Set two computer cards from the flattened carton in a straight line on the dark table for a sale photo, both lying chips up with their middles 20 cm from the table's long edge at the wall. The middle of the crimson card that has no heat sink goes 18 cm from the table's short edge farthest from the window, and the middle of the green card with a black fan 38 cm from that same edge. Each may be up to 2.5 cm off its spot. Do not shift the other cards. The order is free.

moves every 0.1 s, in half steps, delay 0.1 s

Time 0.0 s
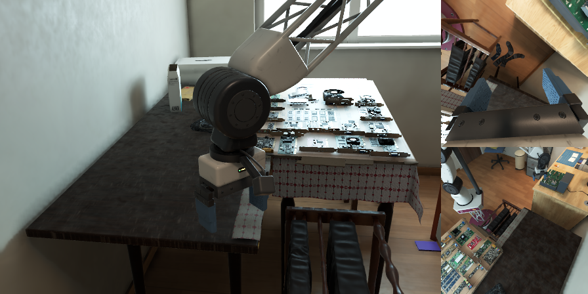C523 R505597397500600500418500443094e627465451

hold
R505502512498502499500
R513504530497506498495
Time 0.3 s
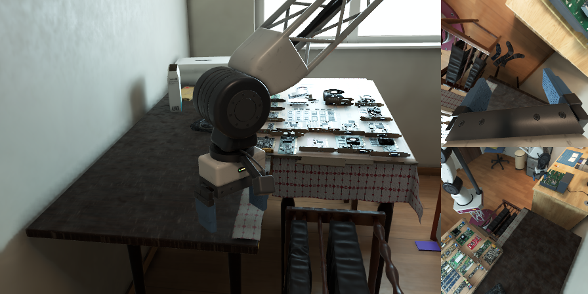C523 R505597397500600500418500443094e627465451

R521506548493510496500
R528508564490514494500
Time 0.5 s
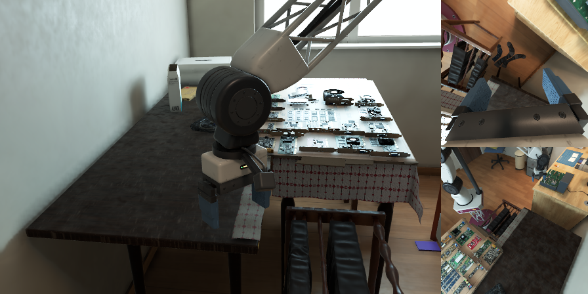C523 R507598400501600499417500444094e628465453

R523508554491512495500
Re514502517
